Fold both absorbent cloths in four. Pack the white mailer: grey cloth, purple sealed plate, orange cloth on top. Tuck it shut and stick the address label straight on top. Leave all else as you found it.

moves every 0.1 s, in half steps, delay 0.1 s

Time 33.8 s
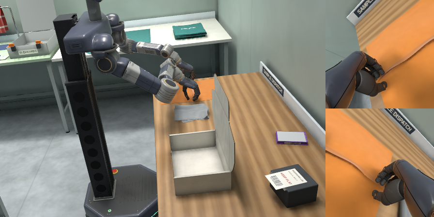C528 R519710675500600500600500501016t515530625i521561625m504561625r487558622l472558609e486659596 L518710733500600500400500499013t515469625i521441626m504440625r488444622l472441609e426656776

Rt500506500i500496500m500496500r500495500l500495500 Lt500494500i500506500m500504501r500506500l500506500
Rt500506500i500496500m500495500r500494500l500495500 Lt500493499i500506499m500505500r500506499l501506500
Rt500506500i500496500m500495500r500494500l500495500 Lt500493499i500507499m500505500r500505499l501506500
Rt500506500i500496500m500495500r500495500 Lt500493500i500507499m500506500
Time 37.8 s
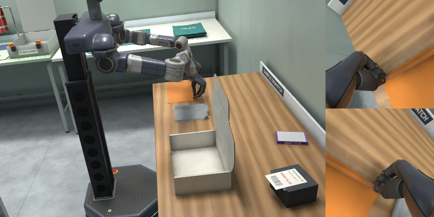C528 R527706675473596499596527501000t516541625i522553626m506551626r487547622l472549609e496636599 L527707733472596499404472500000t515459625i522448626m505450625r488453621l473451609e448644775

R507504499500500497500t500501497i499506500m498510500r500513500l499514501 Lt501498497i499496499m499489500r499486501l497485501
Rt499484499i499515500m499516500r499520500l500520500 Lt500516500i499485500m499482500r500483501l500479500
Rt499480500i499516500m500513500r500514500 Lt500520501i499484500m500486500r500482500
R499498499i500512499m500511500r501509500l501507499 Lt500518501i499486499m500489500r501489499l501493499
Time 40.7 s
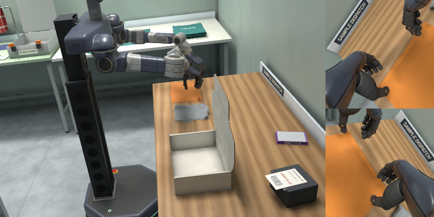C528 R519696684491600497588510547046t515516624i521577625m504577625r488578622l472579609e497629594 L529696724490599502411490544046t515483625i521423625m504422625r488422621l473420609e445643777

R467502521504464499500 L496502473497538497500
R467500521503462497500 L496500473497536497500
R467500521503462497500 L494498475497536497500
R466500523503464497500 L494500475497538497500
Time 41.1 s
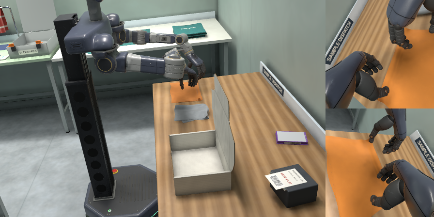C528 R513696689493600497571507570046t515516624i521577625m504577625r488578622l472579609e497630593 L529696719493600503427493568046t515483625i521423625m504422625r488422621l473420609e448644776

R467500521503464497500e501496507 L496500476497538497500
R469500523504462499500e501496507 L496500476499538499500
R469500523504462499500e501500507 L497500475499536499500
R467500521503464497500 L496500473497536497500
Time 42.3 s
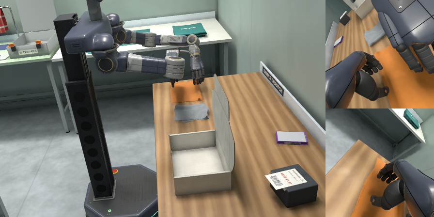C528 R494697704500600500499500600046t515516624i521577625m504577625r488578622l472579609e497633601 L527697704500600500499500600046t515483625i521423625m504422625r488422621l473420609e462646766

hold
R501528501e499510507 L501528501
R504556504500502500500 L503556503500502500500
R503560503 L501560501
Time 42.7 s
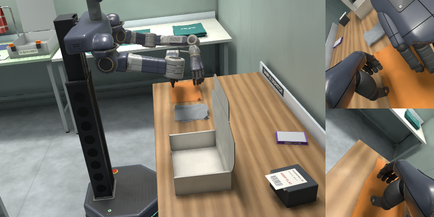C528 R494701704500600500499500600046t515516624i521577625m504577625r488578622l472579609e497636602 L527701704500600500499500600046t515483625i521423625m504422625r488422621l473420609e462649764

R500546500 L499546499
R497526497 L497524497e503504494
Le504496499
hold
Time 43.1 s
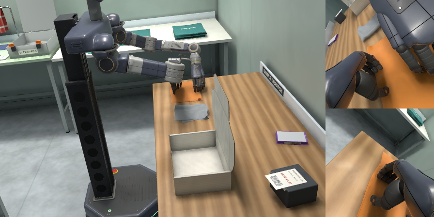C528 R495709704500600500500500600046t515516624i521577625m504577625r488578622l472579609e496639603 L528709704500600499500501600046t515484625i521423625m504423625r488422621l473420609e462651763

hold
hold
Rt500504500i500496500m500496500r500495500l500494500 Lt500494500i500504500m500503501r500504500l500505500
Rt500505500i500495500m500495500 Lm500504500r500505500
Ri500495500m500495500r500494500l500494500 Lt500494500i500505500m500505500r500505500l500505500
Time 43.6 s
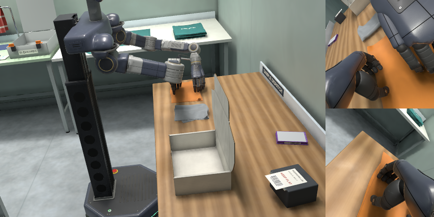C528 R494709704500600500500500600042t515518624i521575625m504575625r488575622l472576609e496639603 L528709704500600499500501600042t515481625i521425625m504424625r488425621l472423609e462651763

Rt500504500i500495500m500495500r500494500l500494500 Lt500495500i500504500m500505500r500505500l500505500
Rt500504500i500495500m500495500r500494500l500495500 Lt500495500i500504500m500504500r500505500l500505500
Ri500495500m500495500r500494500l500495500 Lt500495499i500504500m500504500r500505500l500505500
Rt500504500i500495500m500495500r500494500l500495500 Lt500495499i500504500m500504500r500505500l500505500
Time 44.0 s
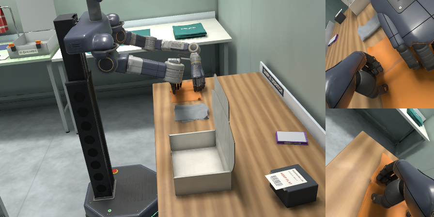C528 R494709704500600500500500600033t515522624i521570625m504570625r488568622l472569609e496639603 L528709704500600499500501600032t515476625i521430625m504429625r488430621l472429609e462651763

Ri500495500m500495500r500494500l500495500 Lt500495500i500504500m500504500r500505500l500505500
Rt500504500i500495500m500495500r500494500l500495500 Li500504500m500504500r500505500l500505500
Rt501504500i500495500m500495500r500494500l500495500 Lt500497500i500504500m500504500r500505500l500505500
Rt501504500i500495500m500495500r500494500l500495500 Lt500496500i500505500m500504500r500505500l500505500
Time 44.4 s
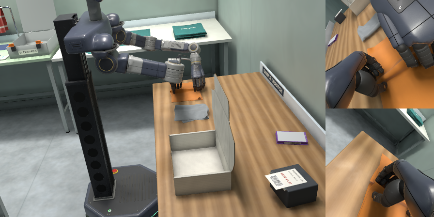C528 R494709704500600500500500600023t514526624i521564625m504564625r488561622l472563609e496639603 L528709704500600499500501600022t515471624i521435625m504434625r488437621l472435609e462651763

Rt500505500i500495500m500495500r500494499l501495500 Lt500495500i500505500m500504500r500505500l500505500
Rt500505500i500495500m500495500r500494499l501495500 Lt500495500i500505500m500504500r500505500l500505500
Rt500505500i500495500m500495500r500494500l500495500 Lt500494500i500505500m500504501r500505500l500505500
Rt500505500i500494500m500494500l500496500 Lt500494500i500505500m500504501r500505500l500505500
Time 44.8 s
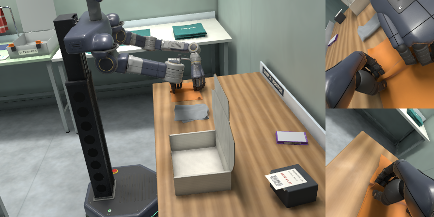C528 R494709704500600500500500600011t515531624i521557626m504557626r488552621l473556609e496639603 L528709704500600499500501600013t515467625i521441626m504439625r488444622l472442609e462651763

Rt500506500i500494500m500494500r500496500l500495500 Lt500493500i500506500m500505500r500505500l501505500
Rt500506500i500493499m500494499l500495500 Lt500492499i500506499m500506499r500505500l501505500
Rt500508499i500493498m500493499 Li500507499m500506499r500505500l500505500
Rt501506499i500496499m500497499 Lt500496499i500507499m500506500l500503500
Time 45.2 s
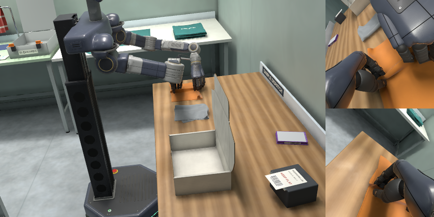C528 R495709704500600500500500600004t515533626i521552626m504552626r488548622l472550609e496639603 L527709704500600499500501600005t516464626i521446626m504443626r488450622l473449609e462651763

Rt502519494i499489496m500494497 Lm501501500
Rt504532487i498482493m501490495 Lt500486496m501503498
Rt505540480i497478489m501488493 Lt501472490i498511495m501506497
Rt505539481 Lt503461482i498518492m500510496
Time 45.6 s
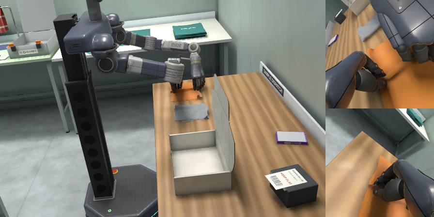C528 R495709704500600500500500600001t514535625i521551626m503551626r488548622l472549609e496639603 L528709704500600499500501600003t516465626i522449626m504445626r488453622l472451609e462651763

Lt504459479i498520490m500510495
R499496496 L499496496i499521490
R497460486494500500500e508466494 L500460486494500500500i499522490
R499420473489500500500 L500418472489500500500t504461480
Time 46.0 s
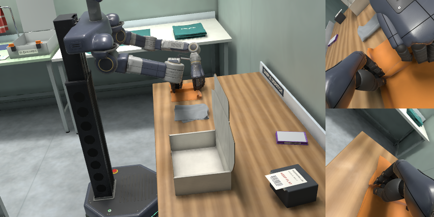C528 R495709704500600500500500600000t515536625i522552626m501550626r488548622l472549609e496639603 L527709704500600500500500600000t516461625i520447626m503448624r488453622l472451609e462651763

R497404455484500499500 L499402456484500499500
R494408441483500500500e506432469 L496408442483500500500e518480496
R496414434482500501500e501432465 L497414432483500500500e523478492
R499416434482500501500e497436466 L499416431483500500500e524482487
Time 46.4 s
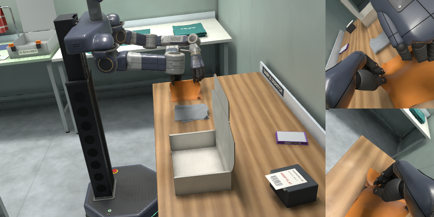C528 R495688693501599488500512599000t515536625i522551626m502550626r488548622l472549609e498621595 L527688693500599487500513599000t517460625i523446627m503448624r488453622l472451609e465646763

R499420436482500501500 L499422436480500500500e524486484
R497434449482500501500 L499434451483500500500e517494486
R497478497489500500500 L497478497e497510497
R497526548 L497528548497500500500e477520511
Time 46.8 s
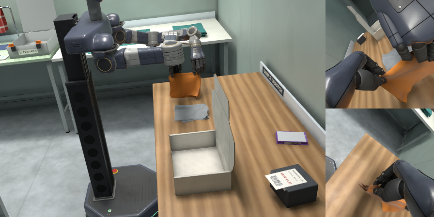C528 R495673681500597476500524597000t515535625i522551626m502550625r488548622l472549609e497611593 L527673681500597475500525597000t517460625i523446627m503448624r488453622l472451609e468645762

R498554575501500501500 L500556576500500500500e467522518
R500562582504500501500 L500562582503500500500e470520516
R497564579506500500500 L497562579506500500500e473518513
R497564576507500499500 L497562576506500500500e477516508
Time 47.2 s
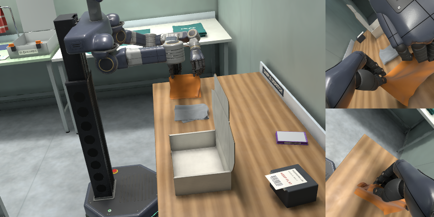C528 R495685697499597476500524597000t515535625i522551626m502550626r488548622l472549609e498619609 L528685697500597476500524597000t517460625i523446627m503448624r488453622l472451609e461650766

R497562576507500499500 L498562575506500500500e482514504
R497562579507500499500 L497562576508500500500e486512503
R498562578507500499500 L497560576e490510501
R498560575507500499500 L498556575506500500500e494506500
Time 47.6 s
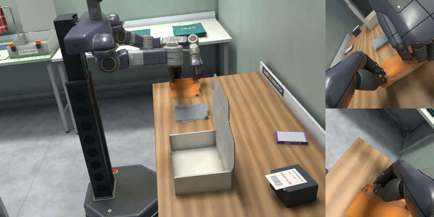C528 R495698714499598480500520598000t515535625i522551626m502550626r488548622l472549609e495629625 L527699715500598481500519598000t517460625i523446627m503448624r488453622l472451609e456653767

R498546566 L498544564e501502499
R498532552 L498530549m501508496e504500499
R497516528t503527488i498487494m503495496r500504500l499506501 L499514527t501474487i497514493m501502498r499494501l499495501
Rt501505496i499507500m502509499r499511501l498514501 Lt499498496i498497498m501490500r499487501l498487501
